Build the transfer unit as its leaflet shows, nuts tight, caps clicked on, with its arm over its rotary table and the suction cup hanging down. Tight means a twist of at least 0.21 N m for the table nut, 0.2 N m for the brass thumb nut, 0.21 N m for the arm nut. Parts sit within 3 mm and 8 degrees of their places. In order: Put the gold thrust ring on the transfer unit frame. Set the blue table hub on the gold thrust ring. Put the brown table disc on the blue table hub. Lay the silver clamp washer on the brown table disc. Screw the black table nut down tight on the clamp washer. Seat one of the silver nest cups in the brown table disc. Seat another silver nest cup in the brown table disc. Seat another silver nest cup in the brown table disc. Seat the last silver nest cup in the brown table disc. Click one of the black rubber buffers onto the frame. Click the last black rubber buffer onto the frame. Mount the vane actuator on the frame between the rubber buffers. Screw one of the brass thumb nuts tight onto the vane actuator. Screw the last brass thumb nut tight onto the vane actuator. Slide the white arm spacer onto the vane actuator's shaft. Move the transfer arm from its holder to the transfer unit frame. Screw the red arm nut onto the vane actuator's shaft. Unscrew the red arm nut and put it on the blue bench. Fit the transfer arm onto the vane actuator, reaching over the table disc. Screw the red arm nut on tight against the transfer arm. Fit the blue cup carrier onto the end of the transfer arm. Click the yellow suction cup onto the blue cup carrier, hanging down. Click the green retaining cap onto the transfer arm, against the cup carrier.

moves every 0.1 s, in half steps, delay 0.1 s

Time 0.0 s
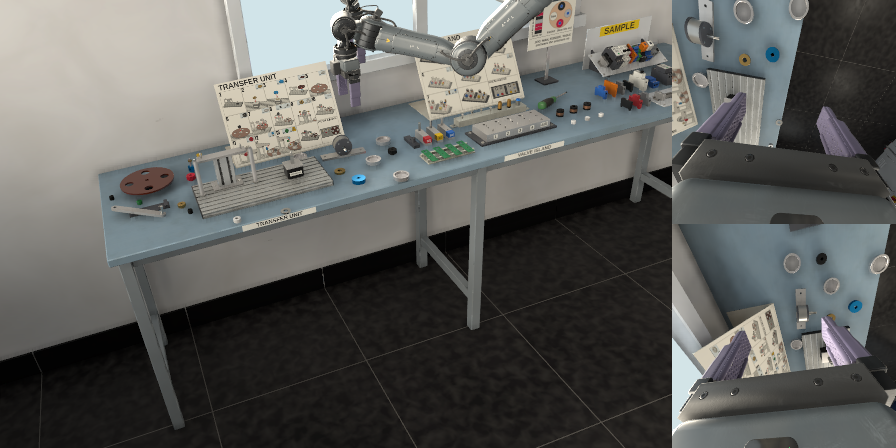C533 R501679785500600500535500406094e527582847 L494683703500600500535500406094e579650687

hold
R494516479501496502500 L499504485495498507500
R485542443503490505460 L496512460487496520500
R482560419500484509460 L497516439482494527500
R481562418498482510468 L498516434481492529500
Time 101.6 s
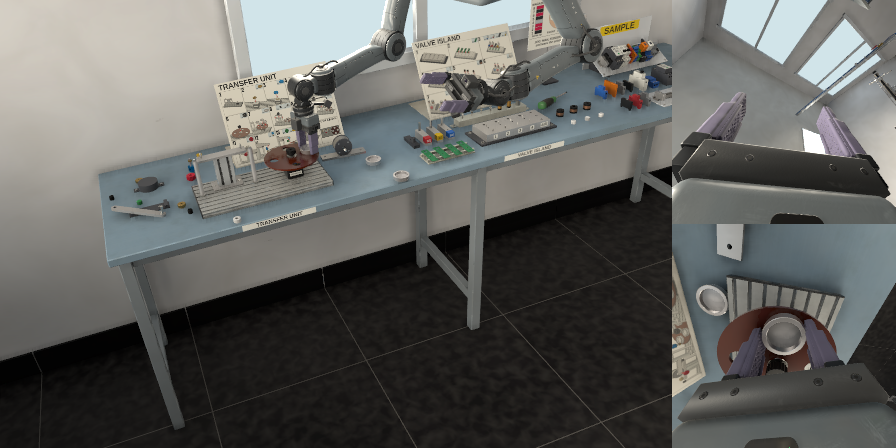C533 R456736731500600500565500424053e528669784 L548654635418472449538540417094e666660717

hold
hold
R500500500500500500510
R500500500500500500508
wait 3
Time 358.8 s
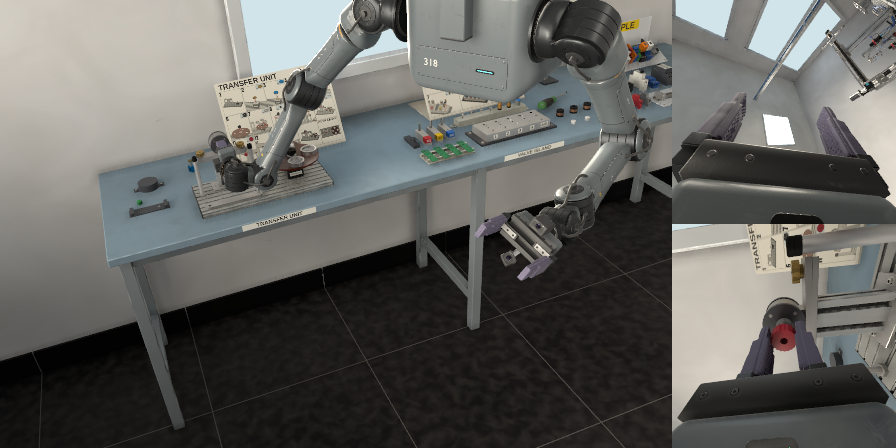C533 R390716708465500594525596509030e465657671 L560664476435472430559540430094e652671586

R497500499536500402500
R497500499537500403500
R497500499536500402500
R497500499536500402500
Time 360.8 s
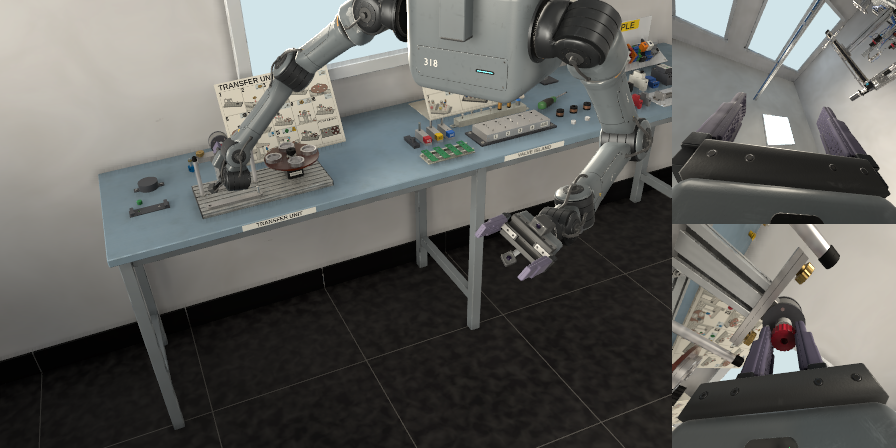C533 R390716708465500594423444471030e459647676 L560664476435472430559540430094e652671586

hold
hold
hold
hold
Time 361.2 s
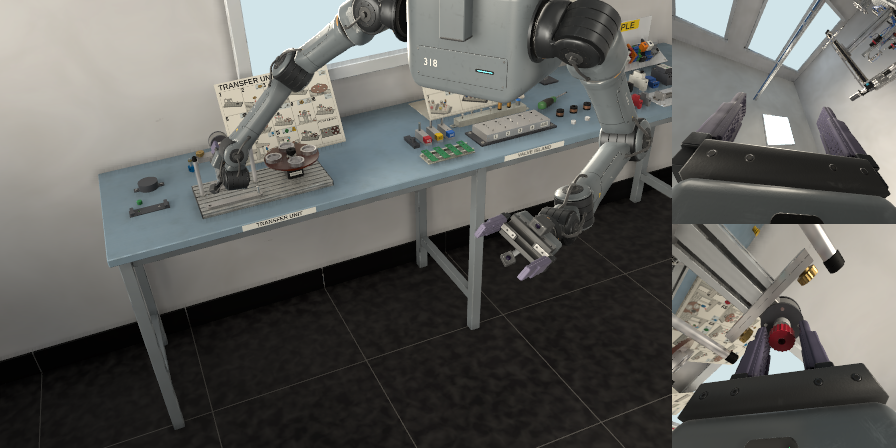C533 R390716708465500594422444471039e459647676 L560664476435472430559540430094e652671586

hold
R500502500485500541500
R500502500469500582500
R501500502464498598500
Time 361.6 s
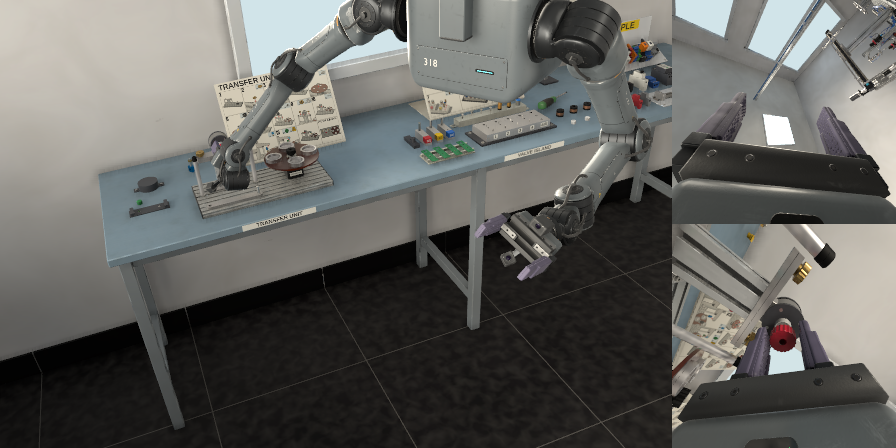C533 R390716708465500594443421479039e459647678 L560664476435472430559540430094e652671586

R500500500464498598500
R500500500464500598500
R500498500464500598500
R500498500464500598500
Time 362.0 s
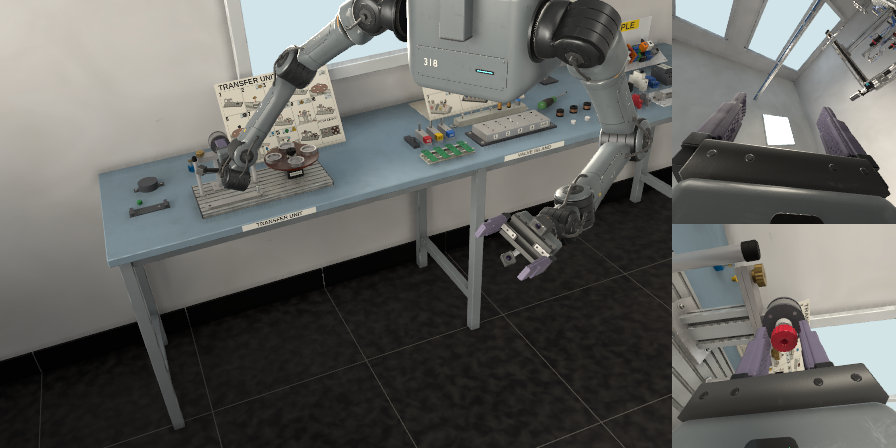C533 R390716708465500594514401505039e461646680 L560664476435472430559540430094e652671586

R500500500464498598500
R500500500465498596500
R500500500465500596500
R500500500464500598500
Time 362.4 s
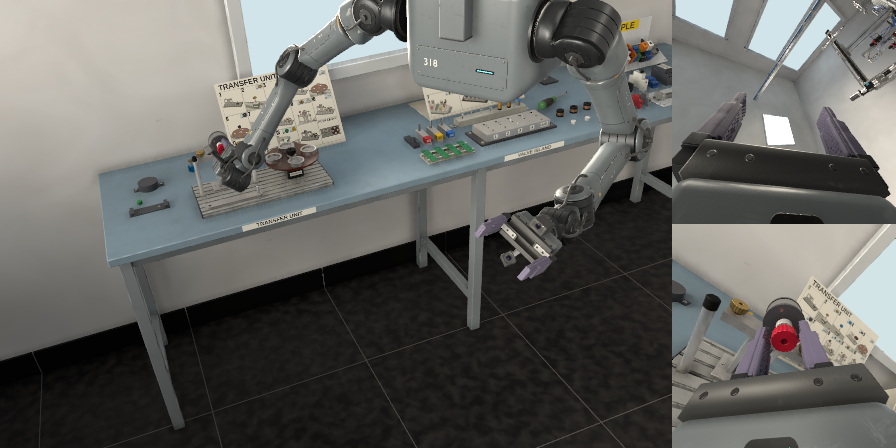C533 R390716708465500594576442529039e462646681 L560664476435472430559540430094e652671586

R500500500464500598500
R500500500464500598500
R500500500464500598500
R500500500464500598500
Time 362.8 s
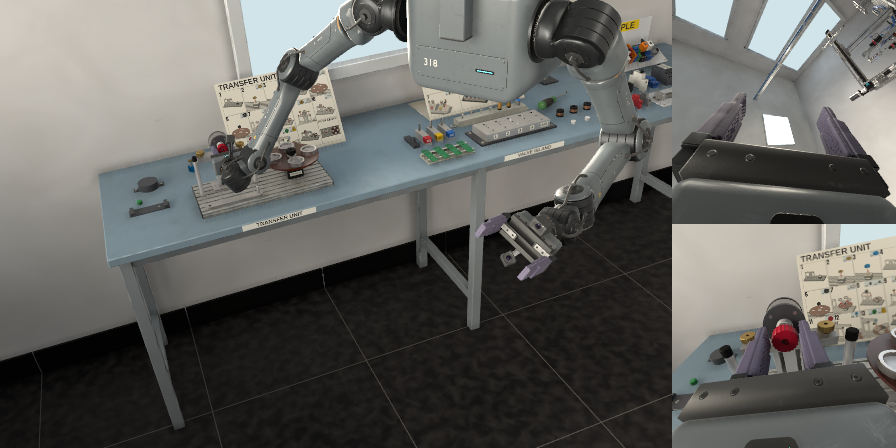C533 R390716708465500594592518534039e462648679 L560664476435472430559540430094e652671586

R502500499465498596500e505522479
R500500500465498596500
R501502497464500598500
R499500498464500598500
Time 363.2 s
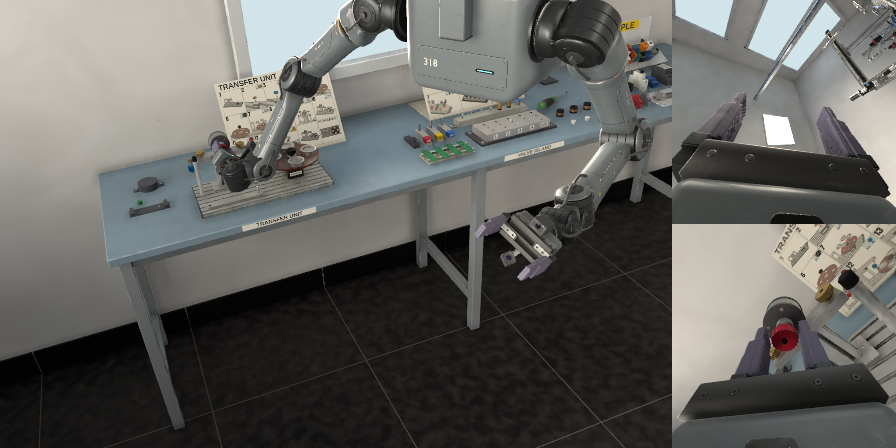C533 R390716708465500594552583519039e464654674 L560664476435472430559540430094e652671586

R500500500464500598500
R500500500464500598500
R500500500465500596500
R500500500465500596500
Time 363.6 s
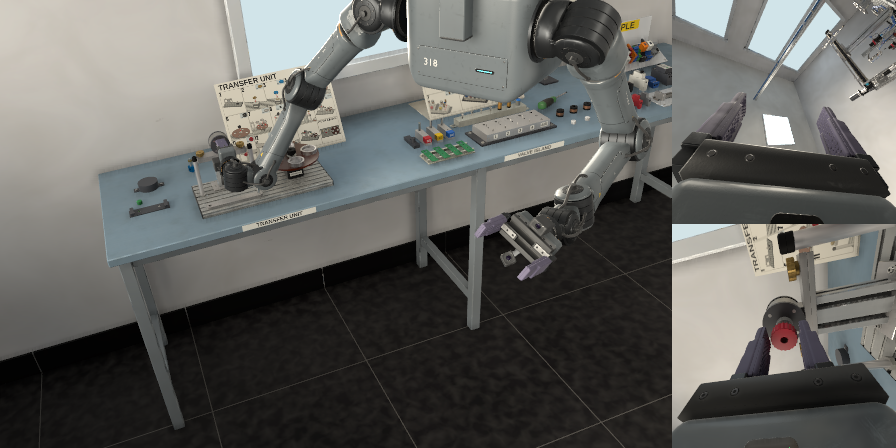C533 R390716708465500594481598493039e466660668 L560664476435472430559540430094e652671586

R500500500464500598500
R502500499464500598500
R502500499464500598500e508516480
R500500500464498598500
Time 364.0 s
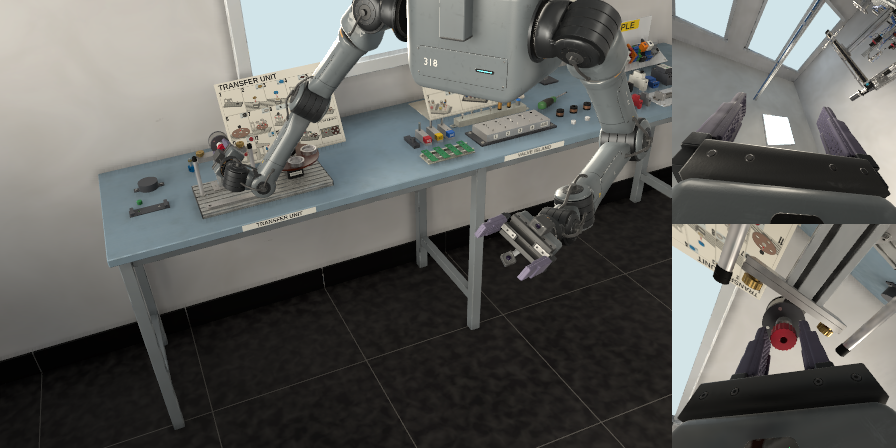C533 R390716707465500594421553470039e469665661 L560664476435472430559540430094e652671586

R498500501464498598500
R502500499463500597500
R502500499463500597500
R500500500464500598500
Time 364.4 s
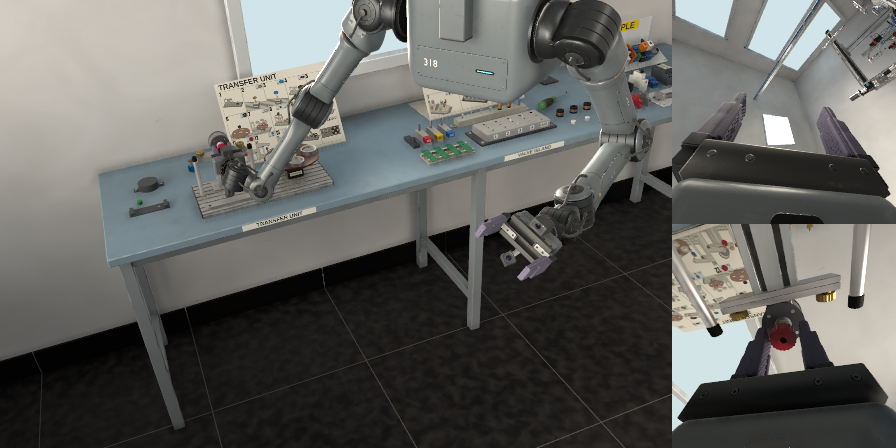C533 R390716708465501594409477466039e470668657 L560664476435472430559540430094e652671586

R500500500464500598500
R499502498464500598500e500502487
R500500500468500592500
R500498500479500557500
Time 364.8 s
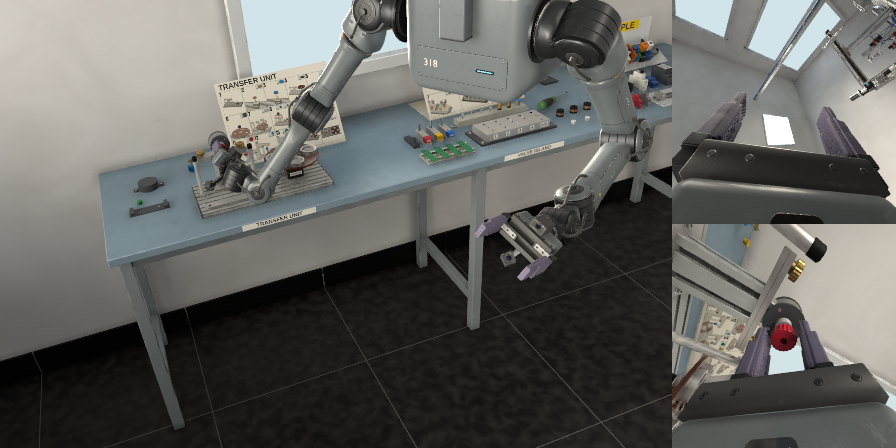C533 R390716708465500594451415481039e470669653 L560664476435472430559540430094e652671586

hold
hold
R499500503500500500461
hold
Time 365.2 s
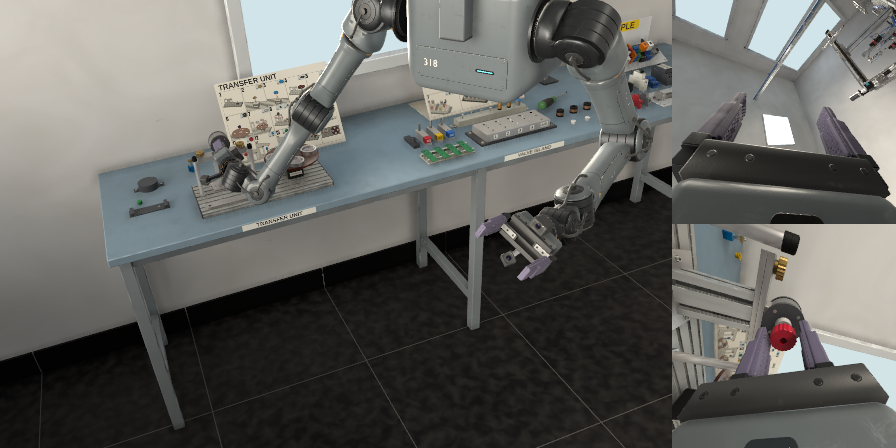C533 R390716708465500594458410485039e470669653 L560664476435472430559540430094e652671586

R500500500
hold
hold
hold
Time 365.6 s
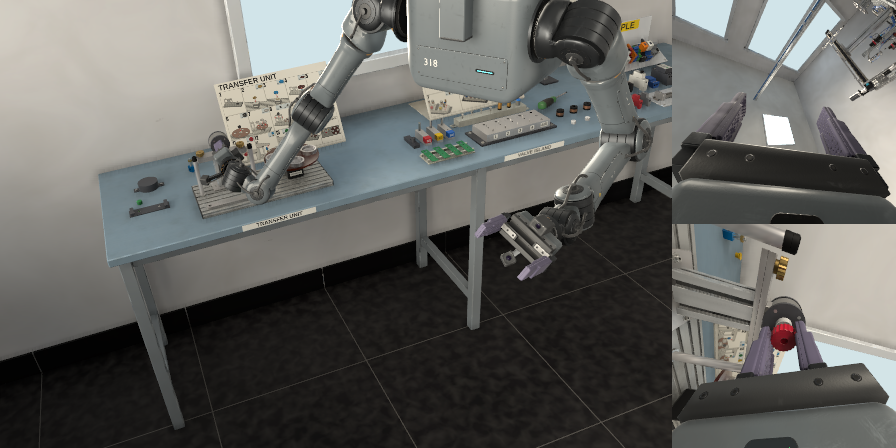C533 R390716708465500594458411485030e470669653 L560664476435472430559540430094e652671586

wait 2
R499498498517500458500
R499498498532500417500
R499498498537500403500
R499498498536500402500
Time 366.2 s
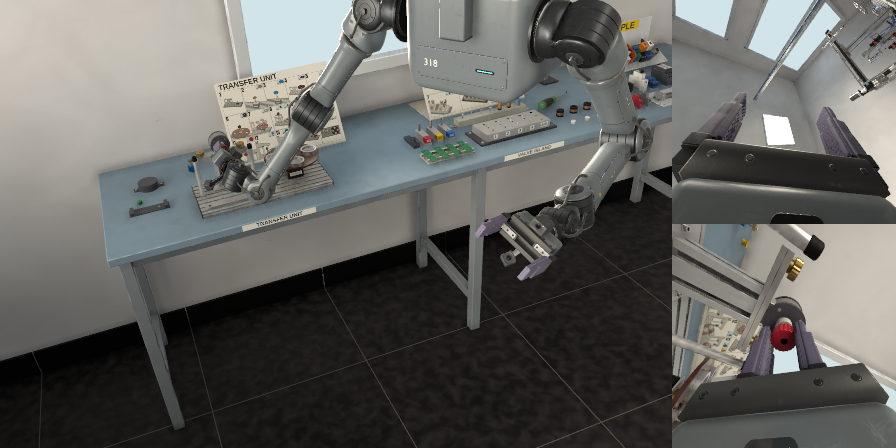C533 R390716708465500594427437473030e470668654 L560664477435472430559540430094e652671586

R499498498536500402500e498492523
R499498498536500402500
R499498498536500402500
R499498498536500402500e494488523
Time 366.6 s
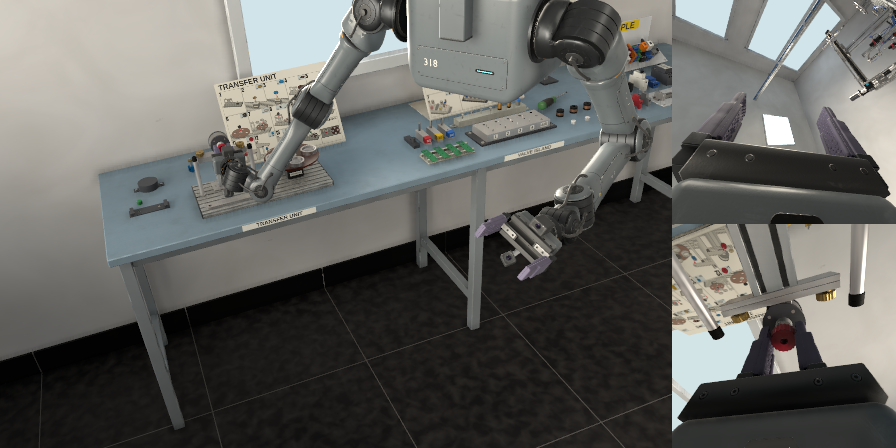C533 R390716708465500594407512465030e470667659 L560664477435472430559540430094e652671586

R499498498536500402500
R499498498538500401500
R499498498536500402500e489480528
R499498498536500402500
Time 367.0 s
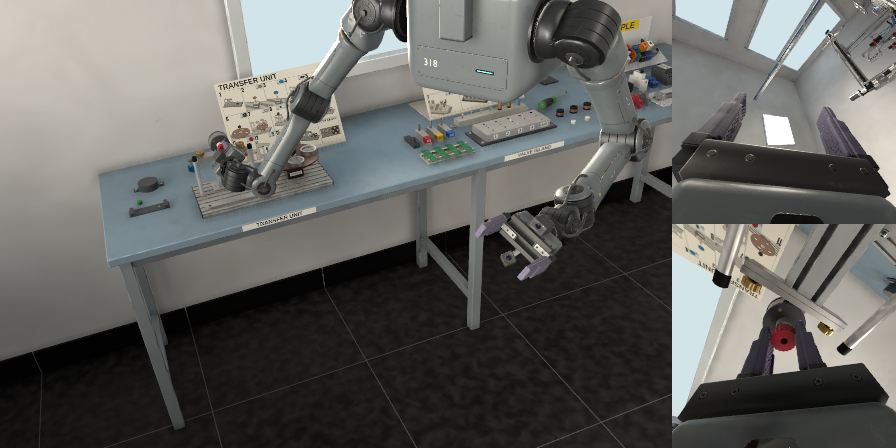C533 R390716708465500594444580479030e468663664 L560664476435472430559540430094e652671586

R497498499536500402500
R497498499536500402500e484468535
R497498499536500402500
R499498498536500402500
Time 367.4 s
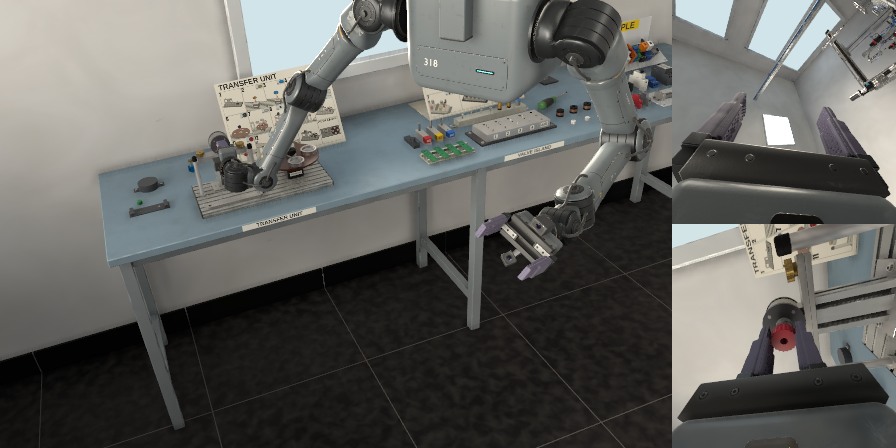C533 R390716708465500594515599505030e465657671 L560664476435472430559540430094e652671586

R497498499536500402500
R497498499536500402500
R497498499536500402500
R497498499536500402500
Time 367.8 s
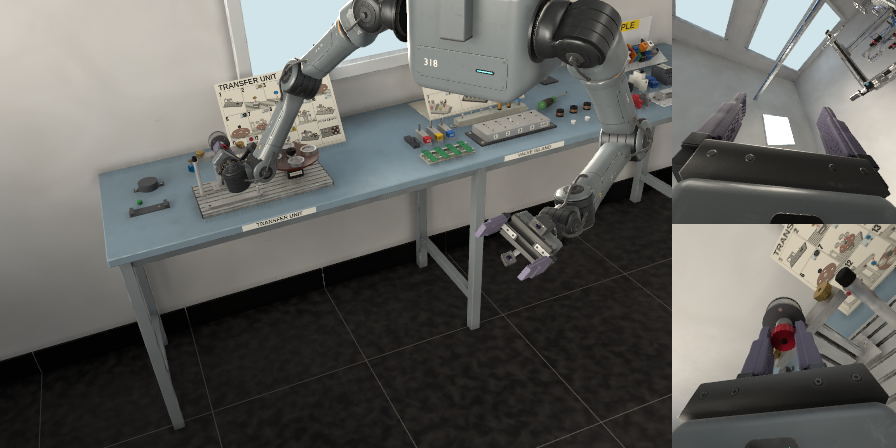C533 R390716708465500594576558529030e462651677 L560664476435472430559540430094e652671586

R499498498536500402500
R497498499536500402500
R497500499537500403500
R497500499537500403500
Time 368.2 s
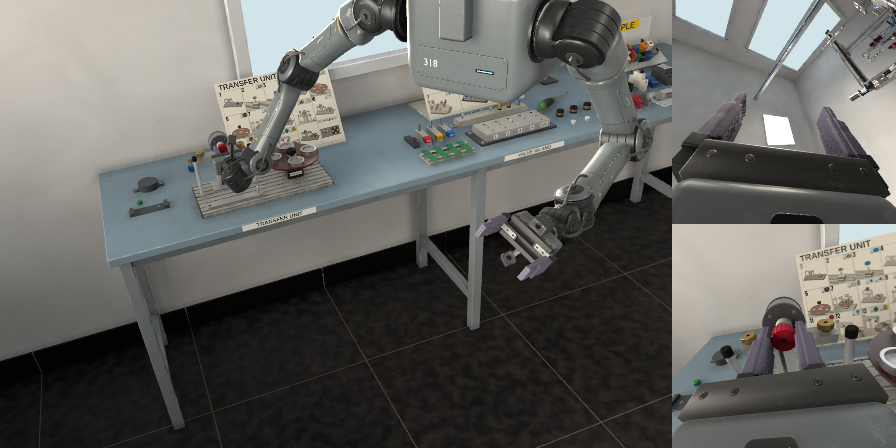C533 R390716708465500594592481535030e462647680 L560664476435472430559540430094e652671586

R499500498536502402500
R499500498536502402500
R499500498536500402500
R497500499536500402500
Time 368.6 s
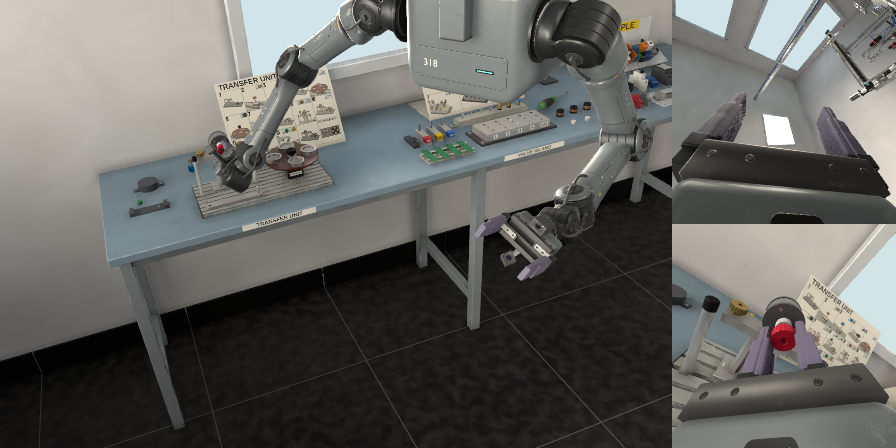C533 R390716707465500594552417519030e461646681 L560664476435472430559540430094e652671586

R497500499537502403500
R499500498537502403500
R499500498536500402500
R499500498536500402500e496502491
